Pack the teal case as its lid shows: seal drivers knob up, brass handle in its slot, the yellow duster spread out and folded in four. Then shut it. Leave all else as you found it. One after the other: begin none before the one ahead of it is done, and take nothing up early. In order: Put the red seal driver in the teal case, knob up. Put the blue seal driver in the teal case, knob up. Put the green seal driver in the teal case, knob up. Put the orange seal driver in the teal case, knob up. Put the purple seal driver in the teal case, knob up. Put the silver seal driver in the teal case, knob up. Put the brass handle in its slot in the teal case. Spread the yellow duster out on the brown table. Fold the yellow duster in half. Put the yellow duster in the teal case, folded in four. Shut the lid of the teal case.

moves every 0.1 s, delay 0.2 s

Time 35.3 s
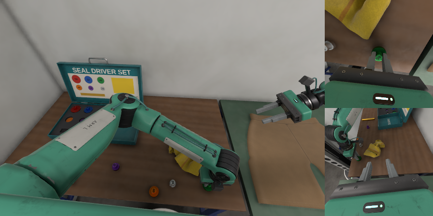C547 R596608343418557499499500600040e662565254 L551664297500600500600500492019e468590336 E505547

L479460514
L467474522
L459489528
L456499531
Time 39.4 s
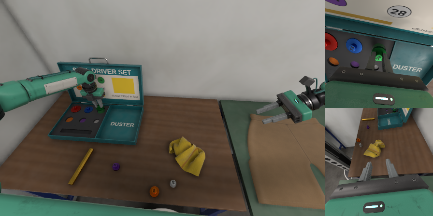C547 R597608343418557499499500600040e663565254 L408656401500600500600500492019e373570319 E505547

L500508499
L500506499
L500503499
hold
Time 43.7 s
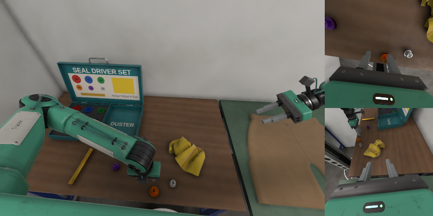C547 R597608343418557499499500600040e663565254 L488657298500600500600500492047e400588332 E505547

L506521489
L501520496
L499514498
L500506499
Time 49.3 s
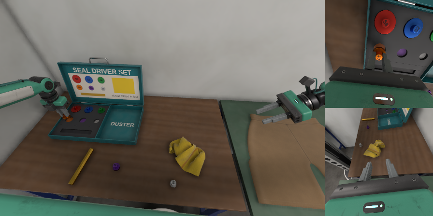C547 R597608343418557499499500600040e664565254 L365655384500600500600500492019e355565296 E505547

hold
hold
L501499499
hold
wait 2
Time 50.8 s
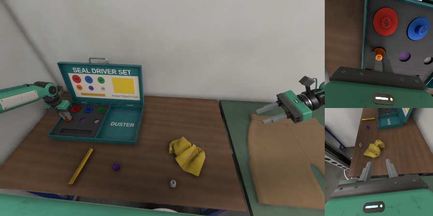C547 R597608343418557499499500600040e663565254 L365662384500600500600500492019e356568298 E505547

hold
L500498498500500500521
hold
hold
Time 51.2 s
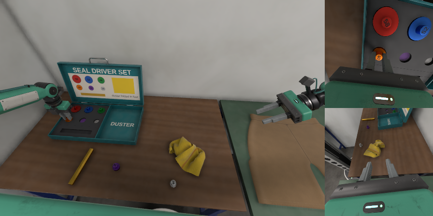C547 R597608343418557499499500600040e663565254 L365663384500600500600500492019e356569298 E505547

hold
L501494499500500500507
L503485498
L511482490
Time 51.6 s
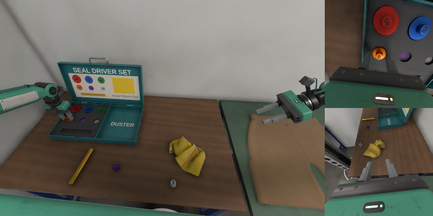C547 R597608343418557499499500600040e663565254 L365662383500600500600500492047e356568298 E505547

L525486478
L536491470e490491483
L540495467e492493486
L541499466e494496489
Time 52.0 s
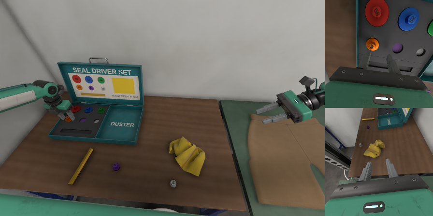C547 R597608343418557499499500600040e663565254 L371657379500600500600500492047e353566293 E505547

L542501466
L541500467
L541500466
L541500465
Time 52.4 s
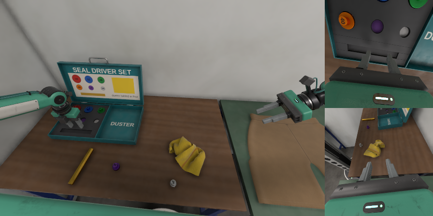C547 R597608343418557499499500600040e663565254 L391655363500600500600501492047e350563287 E505547

L541500465
L541500466
L541500467e504501509
L541500467
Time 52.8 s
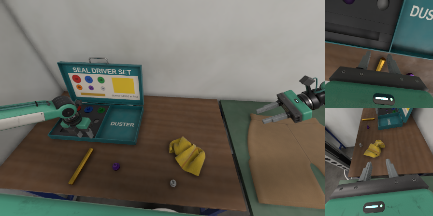C547 R597608344418557499499500600040e663565254 L409656348500600500600500492047e349564285 E505547

L541500466
L541500466
L541500466
L539501467e515507525
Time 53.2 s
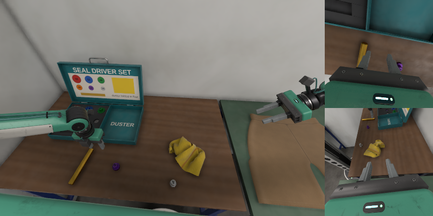C547 R597608344418557499499500600040e663565254 L425656335500600500600500492047e351566289 E505547

L538504468
L530509475
L519517483
L510521490
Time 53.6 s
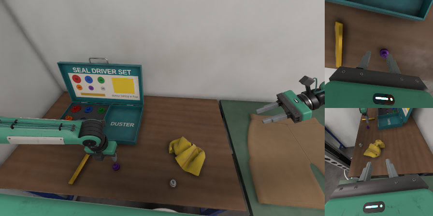C547 R597608344418557499499500600040e663565254 L444657320500600500600500492047e357570300 E505547

L503521495
L500515499
hold
hold
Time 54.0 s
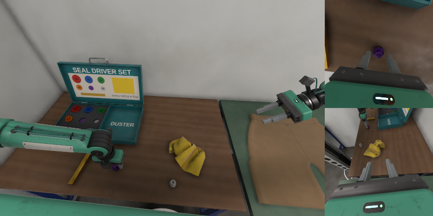C547 R597608343418557499499500600040e663565254 L448666316500600500600500492047e362576305 E505547

L499499499
hold
hold
hold
L499500499
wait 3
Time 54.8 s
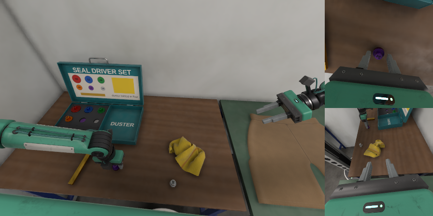C547 R597608344418557499499500600040e663565254 L448667316500600500600500492047e362577305 E505547

L499499500500500500460
L499499500500500500460
L499500499500500500460
L499500499500500500479
hold
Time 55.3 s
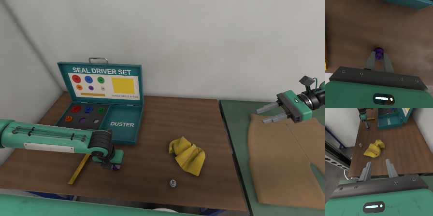C547 R597608344418557499499500600040e663565254 L448667317500600500600500492019e362577305 E505547

hold
L499494499
L500485499
L496473503
L489463510e489478490
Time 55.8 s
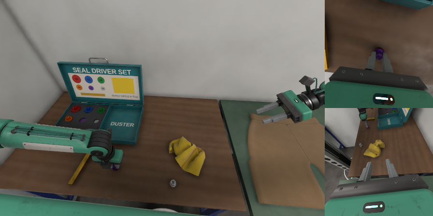C547 R597608344418557499499500600040e663565254 L448666316500600500600500492018e362576305 E505547

L480467520e485477484
L471481530e485483481
L464494536e487489481
L462499538e490492484
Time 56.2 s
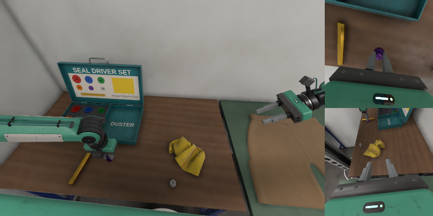C547 R597608344418557499499500600040e663565254 L442652323500600500600500492018e357569300 E505547

L462500538e493494488
L462500538501500500500e495496491
L462499538e497495495
L463499538
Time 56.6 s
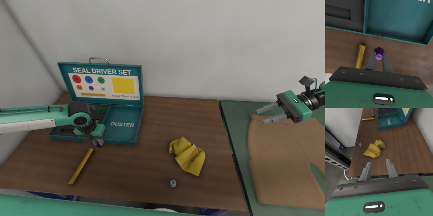C547 R597608344418557499499500600040e663565254 L425652340500600499600500492018e352565292 E505547

L463500538
L462500538
L463500538
L463500538
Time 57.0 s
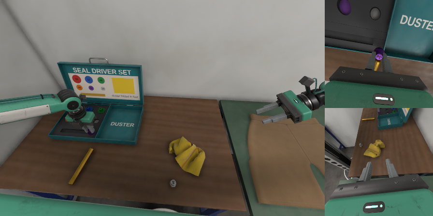C547 R597608344418557499499500600040e663565254 L411652355501600500600499492018e351563290 E505547

L463499537
L464499536e509501515
L471502529e510501517
L481506519
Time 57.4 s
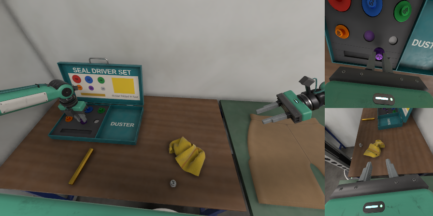C547 R597608343418557499499500600040e663565254 L393652375501600500600499492018e353564294 E505547

L490506509
L497502502
L500500499
hold
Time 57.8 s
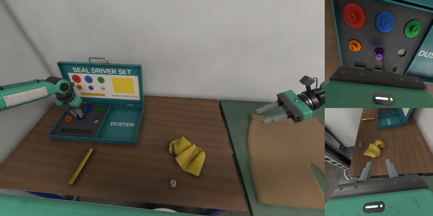C547 R597608343418557499499500600040e663564253 L385654382500600500600500492018e356565299 E505547

hold
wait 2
L501499499
hold
hold
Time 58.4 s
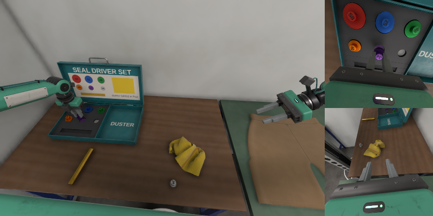C547 R597608343418557499499500600040e663565254 L385654382500600500600500492018e356565299 E505547

hold
L501505498
L501512498
L500513499
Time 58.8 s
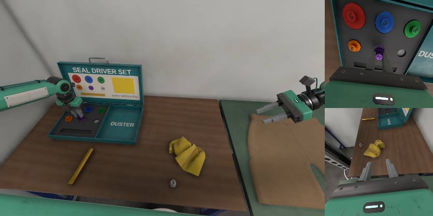C547 R597608343418557499499500600040e663565254 L386655382500600500600500492018e356565299 E505547

L500510499
L500508499
L499507499
L500504499
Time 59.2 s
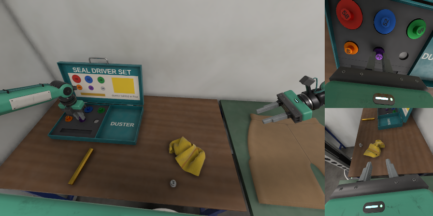C547 R597608343418557499499500600040e663564254 L386660382500600500600500492018e357567300 E505547

hold
hold
L500500499
L500500499500500500522
hold
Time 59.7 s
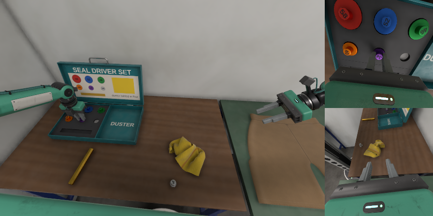C547 R597608343418557499499500600040e663565254 L386662382500600500600500492018e358568301 E505547

hold
hold
L500497499500500500507
L502489498
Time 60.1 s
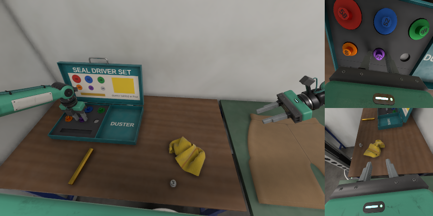C547 R597608343418557499499500600040e663565254 L386662382500600500600500492040e358568301 E505547

L506482495
L519483486
L533488477e497494496
L541494473e499495499
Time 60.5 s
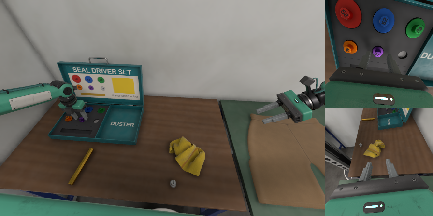C547 R597608343418557499499500600040e663564254 L387658381500600500600500492047e357567299 E505547

L543498472e501498502
L544500471e502502503
L544499470e504501506
L544500470
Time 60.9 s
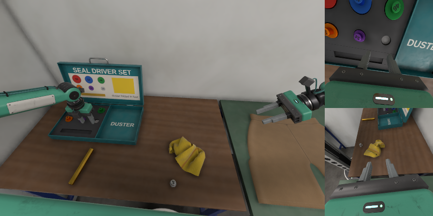C547 R597608343418557499499500600040e663565254 L404655371500600500600500492047e355565298 E505547

L544500471
L544500471
L544500471
L544499471e515505519
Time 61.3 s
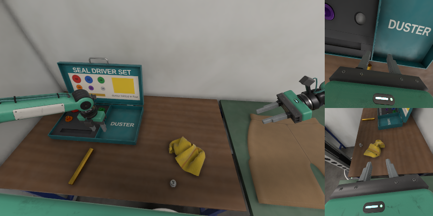C547 R597608343418557499499500600040e663565254 L423656358500600500600500492047e357566300 E505547

L544499471e516503521
L544500471e520507523
L544500470e523510524
L544500470e525510525
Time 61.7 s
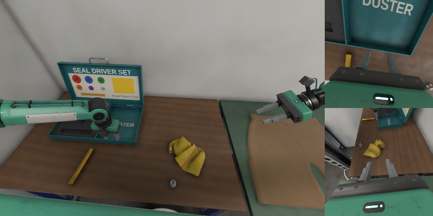C547 R597608343418557499499500600040e663565254 L443656345500600500600500492047e363568308 E505547

L543500471e529511526
L543500471e533511527
L543500471e537514526
L544500471e540516525
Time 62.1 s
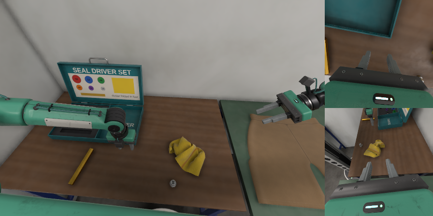C547 R597608343418557499499500600040e663565254 L462656333500600500600500492047e374572319 E505547

L544500471e544516524
L543500470e546515522
L543500471e549516519
L543500471e551517516
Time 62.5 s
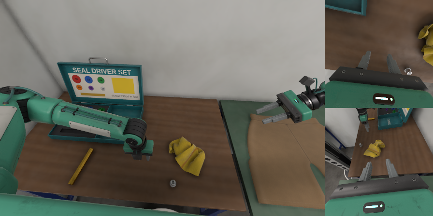C547 R597608343418557499499500600040e663565254 L482656320500600500600500492047e392579330 E505547

L543500471e552516513
L541502472e551516509
L537506474e547518504
L526513482e533517500
